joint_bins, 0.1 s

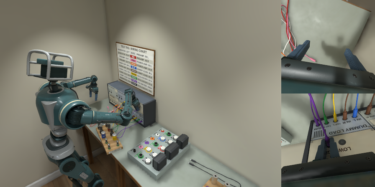R joints 68 22 -64 77 48 -87 50, 614 -124 975, 38 -2 -92, 5 100 0, 11. L joints 58 56 -53 82 76 -108 22, 460 394 958, -20 -1 -98, -2 100 0, 98. Torso joints 446. Base. Camera -244 -1115 1779, 60 66 -44, 73 -68 -2

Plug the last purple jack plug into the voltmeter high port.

128 128 128 129 128 127 128 1 128 128 128 128 128 128 128 228 128 128 128 128
